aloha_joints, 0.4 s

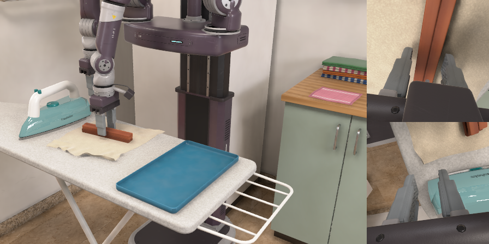R joints -7 22 47 109 -3 2 102, 323 -157 992, 0 0 -100, 100 -4 0, 30. L joints -33 61 18 85 1 14 -49, 402 -33 907, 0 -1 -100, -99 -15 0, 42. Torso joints 891. Base. Camera 1226 852 1425, -76 -53 -38, -58 82 1
[-0.575, 1.073, 0.319, 1.491, 0.010, 0.253, -0.859, 0.45, -0.124, 0.381, 0.824, 1.907, -0.045, 0.027, 1.781, 0.32, 0.891, 0.000, 0.000, 0.000]

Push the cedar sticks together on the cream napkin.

[-0.579, 1.102, 0.321, 1.472, 0.010, 0.240, -0.855, 0.45, -0.091, 0.348, 0.831, 1.922, -0.019, 0.041, 1.724, 0.32, 0.890, 0.000, 0.000, 0.000]
